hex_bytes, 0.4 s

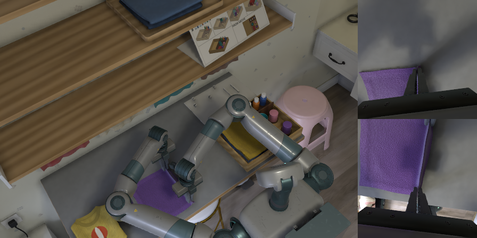R -85 1564 796, 0 100 0, 82 0 57, 4. L -201 1566 970, 0 100 -1, 82 0 57, 4. Base. Camera 1588, -7 78 63, 100 8 0

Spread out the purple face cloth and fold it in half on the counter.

8029F37FA8007ED801FFF8029FA801800800800FFF800800800
